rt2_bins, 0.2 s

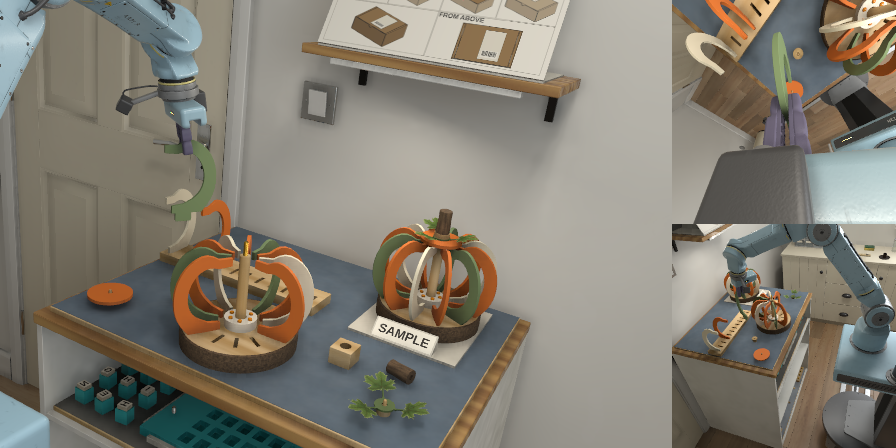R 638 87 307, 15 -9 -99, -53 -85 0, 5. Base. Camera -264 -664 610, 85 41 -34, 47 -87 12

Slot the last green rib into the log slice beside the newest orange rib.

0 113 89 141 128 130 75 255 128 128 128
